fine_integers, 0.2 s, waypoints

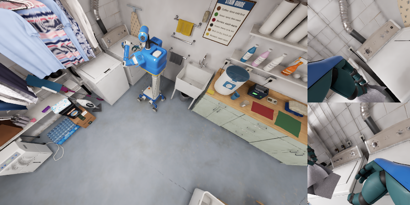R 558 -174 1095, 8 94 -34, 100 -8 0, 40, tips 15 19 124, 21 74 125, 4 74 125. L 609 -15 1211, 29 -5 -95, -95 7 -30, 0, tips 13 -31 125, 22 -45 124, 3 -46 125. Base. Camera -819 1081 2350, 27 -39 -88, -81 -59 1
55835,-17403,109493,-15275,-14058,-10744,4013,1500,1916,12412,2106,7446,12525,414,7412,12527,60909,-1513,121084,-19963,21505,-3500,0,1349,-3140,12469,2197,-4500,12380,331,-4613,12545,0,0,0

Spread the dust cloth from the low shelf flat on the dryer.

55692,-17374,109511,-15322,-14058,-10735,4012,1538,1875,12395,2103,7468,12528,418,7444,12598,60936,-1487,121148,-19889,21446,-3619,0,1764,-5467,11676,1912,-3432,11865,449,-4021,12218,10,-13,0
